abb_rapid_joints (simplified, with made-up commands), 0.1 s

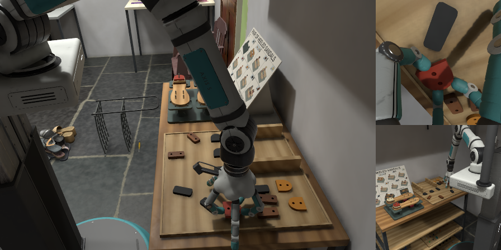R joints 34 60 94 0 26 -34, 507 -303 826, 0 0 -100, 100 -2 0, 42, tips 0 -31 133, 103 -34 137, 17 23 133, -17 23 133, -103 -33 137. Torso joints 815. Base. Camera 297 -762 1442, 17 81 -56, 97 -24 -4
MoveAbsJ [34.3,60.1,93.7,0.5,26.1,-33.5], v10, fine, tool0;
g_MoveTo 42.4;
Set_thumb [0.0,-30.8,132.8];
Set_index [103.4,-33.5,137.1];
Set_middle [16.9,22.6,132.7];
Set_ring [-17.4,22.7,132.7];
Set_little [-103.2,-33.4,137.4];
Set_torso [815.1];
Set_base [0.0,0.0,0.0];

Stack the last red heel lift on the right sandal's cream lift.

MoveAbsJ [34.3,59.7,93.9,0.5,26.4,-33.5], v40, fine, tool0;
g_MoveTo 27.6;
Set_thumb [0.0,-28.1,131.9];
Set_index [97.4,-31.5,141.1];
Set_middle [14.4,20.2,131.7];
Set_ring [-15.5,20.5,131.7];
Set_little [-99.3,-32.1,139.6];
Set_base [0.1,0.0,0.0];
